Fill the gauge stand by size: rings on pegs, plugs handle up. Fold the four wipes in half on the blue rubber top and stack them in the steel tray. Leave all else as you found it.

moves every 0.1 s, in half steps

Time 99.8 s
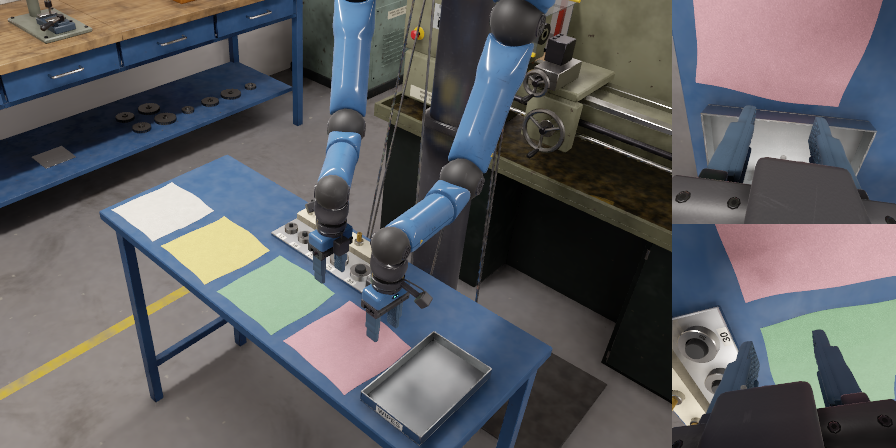C537 R503764548500600500425500434052e518709633 L531764502500600501575499566052e582708573

R479494531497502500500 L465474520 B507513507
R479496534498502501500 L463476522492502507500 B507513507
R479498537498504501500 L463476524492504507500 B508514508
R479500540500504500500 L463476527494504505500 B508514508
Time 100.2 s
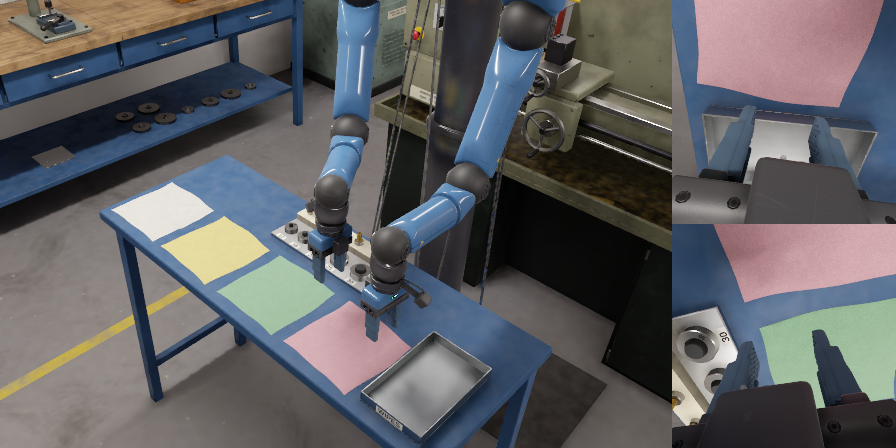C537 R503764547500600500425500434052e520712632 L531764502500600500575500566052e585709571

R479500540 L466478527 B508514508
R479500540500502500500 L463480527494502505500 B508514508
R477500541500504500500 L462480530494504505500 B508515508
R479502542 L464482532494504505500 B508515508
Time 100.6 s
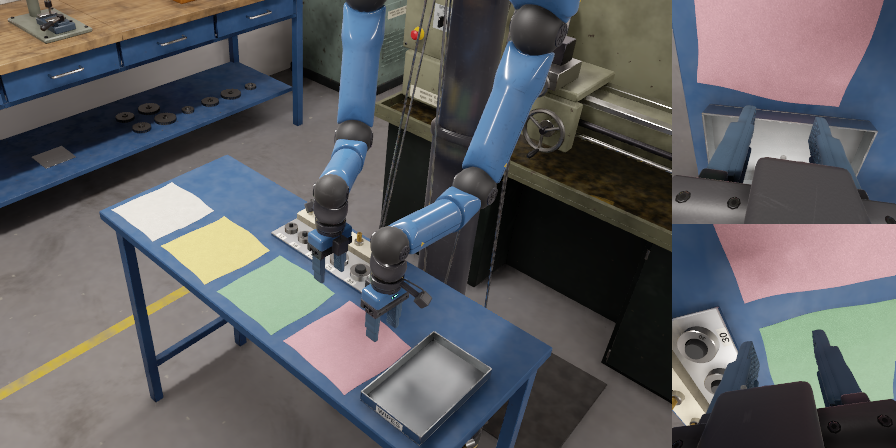C537 R503764547500600500425500434052e523715631 L531764502501600500575499566052e588710568

R480504544501504502500 L464484532494504505500 B508515508
R479502542 L464484532497504505500 B508514508
R476502542500504500500 L464484532 B508514508
R477504544 L462484533495504504500 B508515508
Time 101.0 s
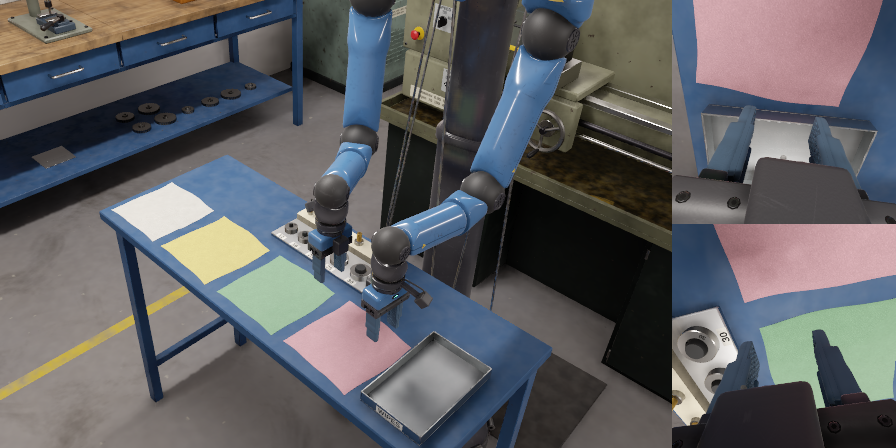C537 R503764547500600500425500434052e526717630 L531764502500600500575499566052e592711564

R477502544500502500500 L464484534495504504500 B508515508
R479502542500504500500 L465486533 B509515509
R480502541 L466488535498502504500 B509514509
R479502540501502502500 L466490535498504504500 B508514508
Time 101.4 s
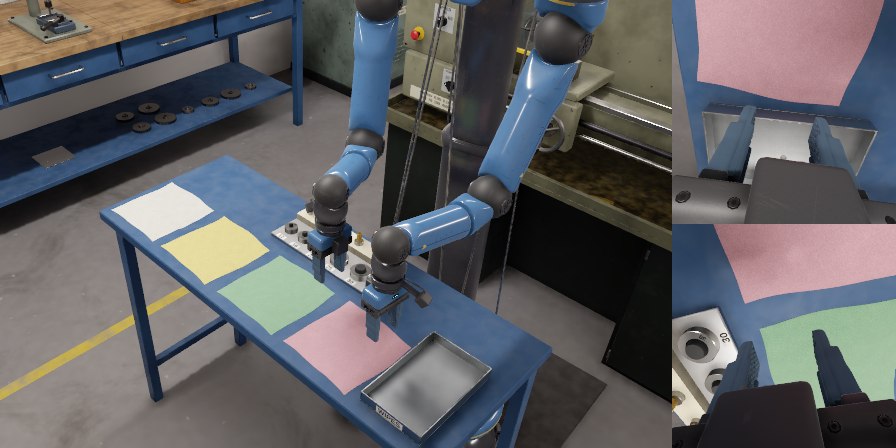C537 R503764547501600500425500434052e530719629 L531764502500600500575500566052e595711561

R477504541501504502500 L465490533497504503500 B507514507
R479502542 L466488535497504503500 B508514508
R480502541498504501500 L468488536 B508514508
R480502538 L468490533498504504500 B507514507
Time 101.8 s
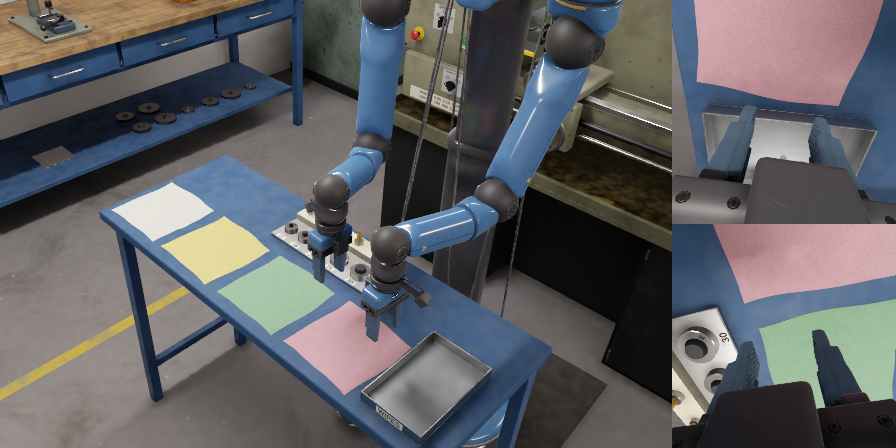C537 R503764547500600500425500434052e534720627 L531764502501600500575499566052e598711557

R480504538500502500500 L469492532 B507513507
R480502538500502500500 L471492531498502504500 B507513507
R481502536500504500500 L471492531497502503500 B507512507
R482504534 L471492531497504503500 B507512507
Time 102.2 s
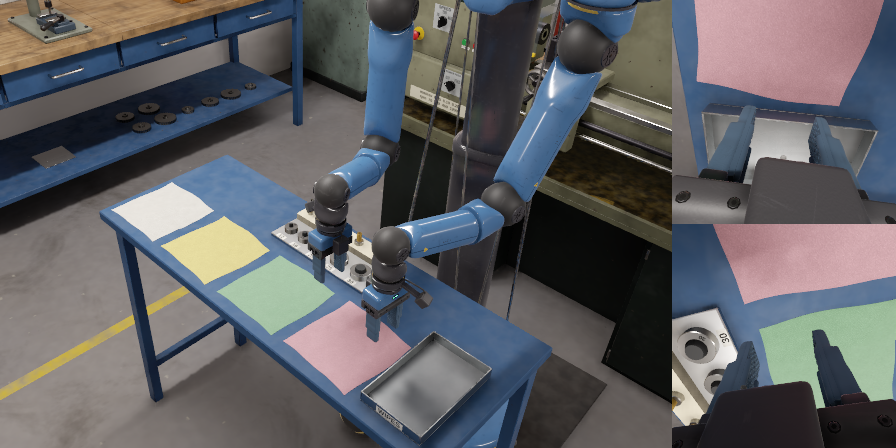C537 R503764547500600499425500434052e539720625 L531764502500600500575500566052e601710554

R483504536501502502500 L474494531 B507511507
R484502533501502502500 L475494529500502503500 B506511506
R485502532500502500500 L477494528500502503500 B505511506
R484502530500502500500 L478496527498504501500 B505510505
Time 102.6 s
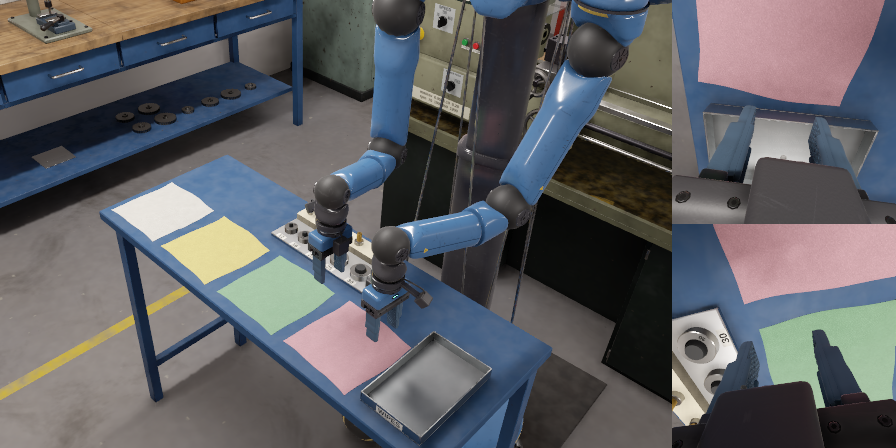C537 R503764547500600500425500434052e543720623 L531764502500600500575500566052e603710551

R487502530500502500500 L480496526 B506509505
R487504527500502500500 L480496526 B505509505
R485504526 L480496523500502503500 B505509505
R488502523500502500500 L482496521 B504508504
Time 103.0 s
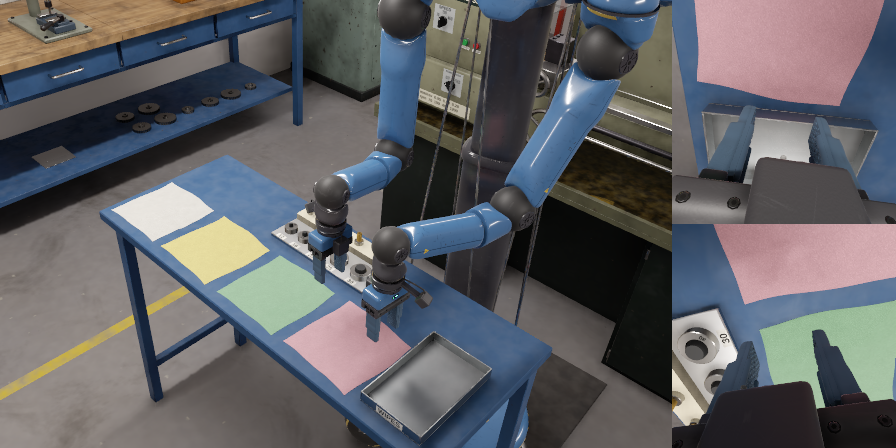C537 R503764547500600500425500433052e547720621 L531764502500600500575500566052e604709548

R490502522 L486496520498502501500 B504507504
R491504521501502502500 L487496519 B504506504
R491504521 L486496517 B503505503
R492504518 L488496516 B503505503
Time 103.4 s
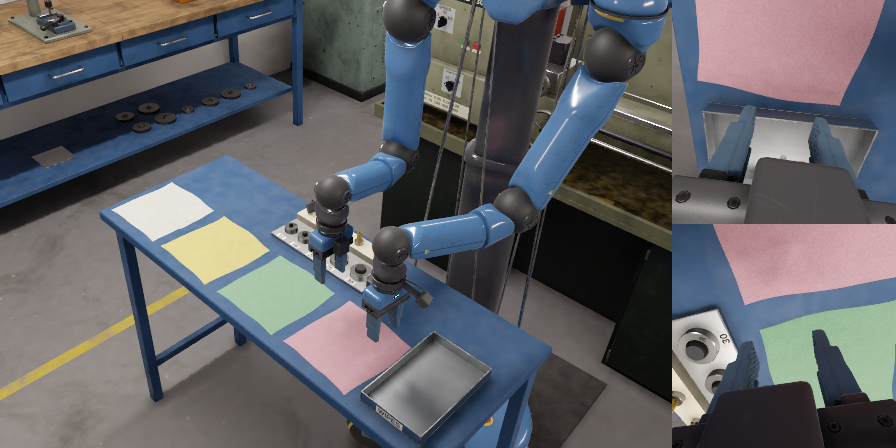C537 R503764547500600500425500434052e550720619 L531764502500600500575500566052e605709546

R493502517 L489496515500502500500 B502505502
R496502514498502501500 L492498512 B502504502
R498504510 L495496510 B502503502
R498504510 L497496508
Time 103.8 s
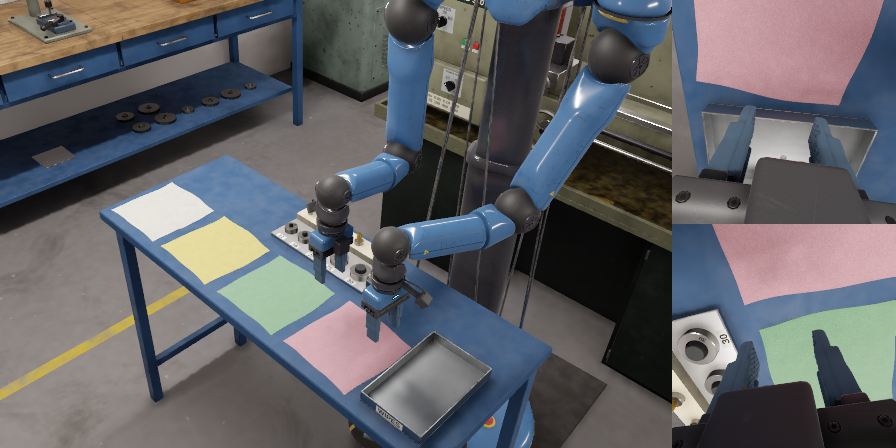C537 R503764546499600500425499434052e552720618 L532764501501600500575499566052e606709545

L495498507 B501501501
R498502507
hold
hold
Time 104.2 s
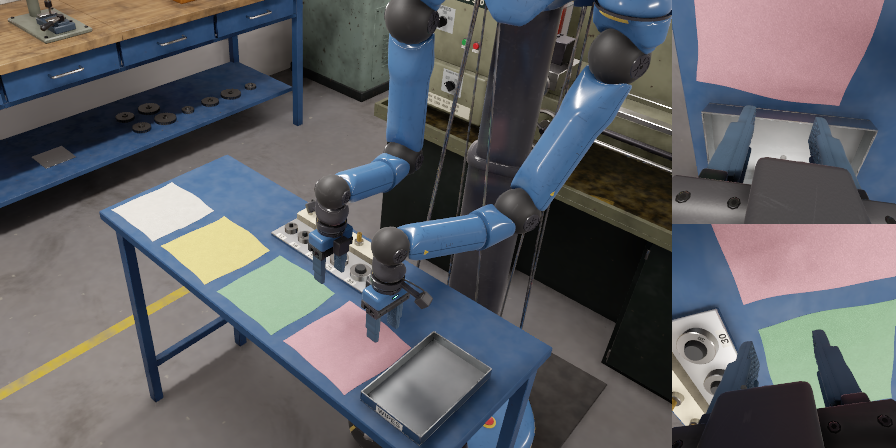C537 R503763546499600500425499434052e552720618 L531764502501600500575499566052e606708545

hold
R503498503
R503506503e468510454 L500506503e464480468
R501524502e468524454 L500520503e464494468
